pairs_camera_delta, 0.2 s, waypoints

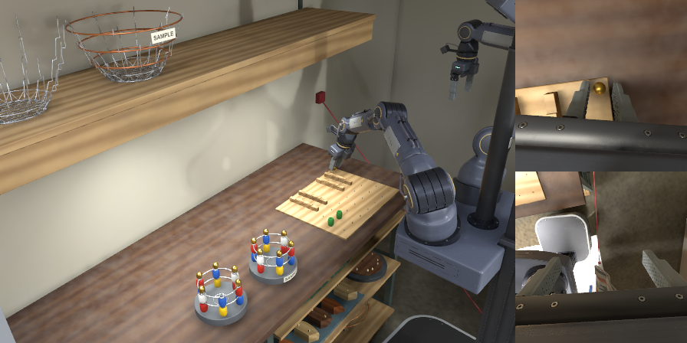R 749 -294 1733, 5 87 48, 73 -36 59, 110. L 331 -25 2002, -16 70 70, 80 -32 51, 30. Base. Camera 993, -4 -87 -48

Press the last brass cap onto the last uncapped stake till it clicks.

R: position x=+0 y=+0 z=+0 rotation rx=+0.1 ry=+0.0 rz=+0.0 | L: position x=+0 y=+0 z=+1 grip=-30 | base forward=+0 left=+0 turn_left=+0.0
